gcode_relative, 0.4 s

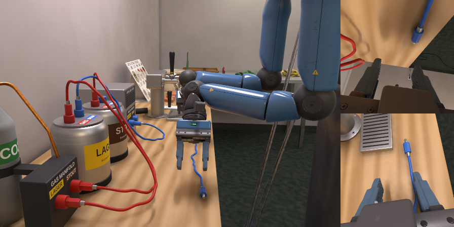R 404 -367 88, 5 -65 -76, -100 -8 0, 55. L 353 246 89, 0 66 -75, -100 1 1, 57. Base. Camera 331 954 410, 11 -96 -25, -99 -11 0

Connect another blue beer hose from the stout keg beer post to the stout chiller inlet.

M100 (base) -13.0 -24.5 0.0
